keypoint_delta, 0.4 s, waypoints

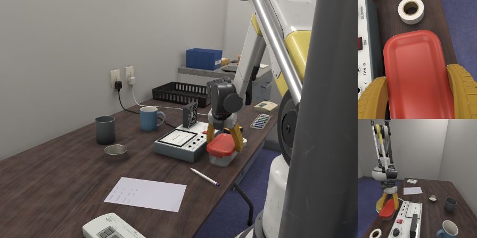R 181 467 1036, 18 90 39, 88 3 -48, 90. Camera 1260, 1 33 94, 100 -2 0

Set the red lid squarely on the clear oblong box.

R498501501494503503513499492
